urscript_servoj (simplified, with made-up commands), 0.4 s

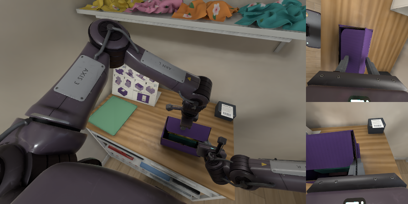R joints 97 33 -145 123 -1 -66 -49, 471 -113 144, 79 10 -61, 12 -99 -2, 2. L joints 110 11 -119 99 -63 4 94, 487 25 212, 20 2 -98, 97 14 20, 52. Torso joints 820. Base. Camera 125 33 730, 61 29 -74, 43 -90 0
right: servoj([1.6914, 0.5765, -2.5390, 2.1481, -0.0154, -1.1451, -0.8485])
right: rq_move(251)
left: servoj([1.9149, 0.1986, -2.0798, 1.7256, -1.1000, 0.0680, 1.6493])
left: rq_move(134)
set_torso([0.820])
set_base([0.000, 0.000, 0.0000])

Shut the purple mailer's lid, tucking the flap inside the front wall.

right: servoj([1.6863, 0.5989, -2.5151, 2.1560, -0.0413, -1.1335, -0.8432])
right: rq_move(255)
left: servoj([1.9049, 0.1946, -2.0900, 1.7224, -1.0902, 0.0445, 1.6545])
left: rq_move(135)
set_base([0.000, 0.000, -0.0006])
